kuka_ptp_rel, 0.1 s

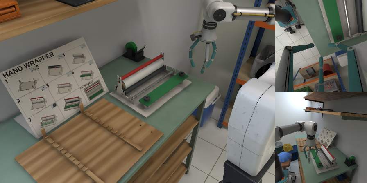R joints 91 81 -88 128 91 -92 93, 433 -390 996, -1 1 -100, 69 -72 -1, 60, tips 0 -36 199, 32 18 200, -31 18 199. Torso joints 389. Base. Camera -79 510 1616, 57 -54 -62, -68 -73 1

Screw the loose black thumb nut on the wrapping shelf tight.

END
